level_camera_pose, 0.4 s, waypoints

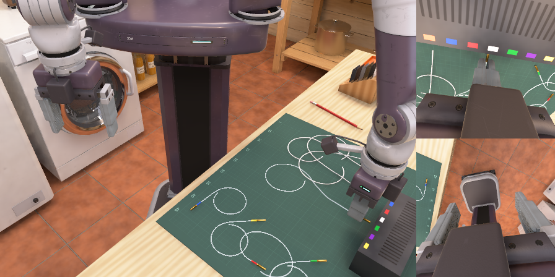R -229 385 495, 0 100 0, -99 0 11, 94. L 283 535 413, -2 100 1, -66 0 -75, 3. Camera 582, -1 65 76, 100 1 0
R443596374500600500401500511094 L571634353498600501434500425003

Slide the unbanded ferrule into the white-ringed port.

L571634352498600502434500425000
